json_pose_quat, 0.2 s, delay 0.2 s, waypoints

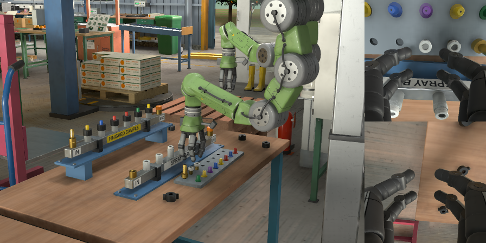R 433 -496 204, 0 0 -100, 0 100 0, 28, tips 18 -22 147, 18 21 147, -18 21 147, -18 -21 147. L 404 77 64, 1 0 -100, 13 99 0, 38, tips 18 27 147, 18 -27 147, -18 -27 146, -18 26 146. Base. Camera -148 1669 633, 34 -91 -26, -94 -35 0
{"right": {"position": [0.433, -0.496, 0.204], "rotation": [0.000, 0.000, 1.000, -0.001], "gripper": 0.028, "thumb": [0.018, -0.022, 0.147], "index": [0.018, 0.021, 0.147], "middle": [-0.018, 0.021, 0.147], "ring": [-0.018, -0.021, 0.147]}, "left": {"position": [0.404, 0.077, 0.064], "rotation": [0.003, 0.064, 0.998, 0.002], "gripper": 0.038, "thumb": [0.018, 0.027, 0.147], "index": [0.018, -0.027, 0.147], "middle": [-0.018, -0.027, 0.146], "ring": [-0.018, 0.026, 0.146]}, "base": [0.000, 0.000, 0.000]}

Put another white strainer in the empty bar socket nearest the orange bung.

{"right": {"rotation": [0.000, 0.000, 1.000, 0.000], "gripper": 0.029}, "left": {"position": [0.403, 0.077, 0.063], "rotation": [0.003, 0.065, 0.998, 0.001], "gripper": 0.037, "middle": [-0.018, -0.026, 0.147], "ring": [-0.018, 0.027, 0.146]}}
